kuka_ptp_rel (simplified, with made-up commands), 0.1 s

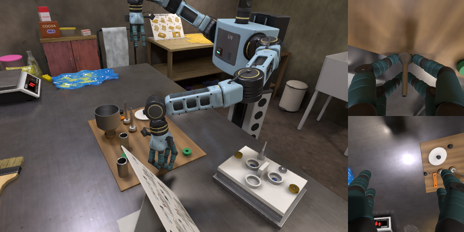R joints 124 30 -107 74 -63 99 132, 526 -169 334, 0 0 -100, 0 100 0, 112, tips 19 -66 131, 19 66 131, -19 66 131, -19 -66 131. L joints 77 44 -88 59 -103 87 -132, 555 399 37, -11 18 -98, -85 -53 0, 19, tips 18 17 130, 19 -18 131, -19 -6 130, -19 5 130. Torso joints 677. Base. Camera 727 911 578, -30 -79 -53, -94 34 4

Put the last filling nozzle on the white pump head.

L: PTP_REL {A1 0.04, A2 0.03, A3 0.01, A4 0.04, A5 0.01, A6 0.05, A7 0.00}
L: GRIP(3.8)
